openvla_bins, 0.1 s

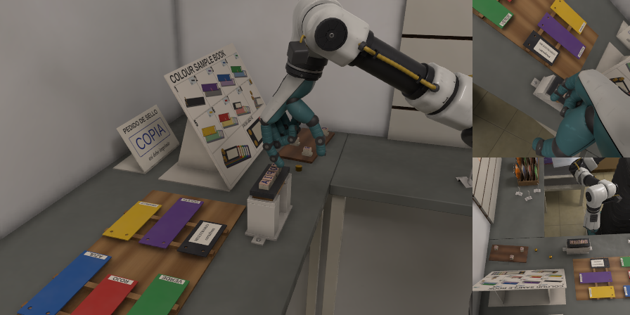R 107 -4 743, 39 89 24, -85 25 46, 41, tips 15 9 124, 15 85 126, 6 43 74, -10 41 66, -22 39 59. Base. Camera 496, -1 -91 -42

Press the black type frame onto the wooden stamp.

done
